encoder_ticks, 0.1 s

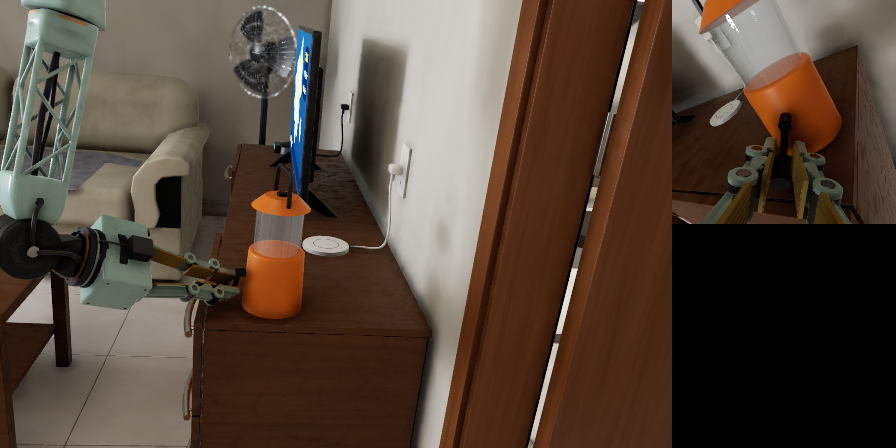R joints -66 78 121 32 -84 49, 511 659 44, 79 50 -37, 22 -78 -58, 21. Torso joints 167. Camera 575 -318 505, 12 94 -32, 99 -10 10
1294,2933,3423,2407,1089,2606,21,167

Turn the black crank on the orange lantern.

1319,2976,3422,2328,949,2822,16,167
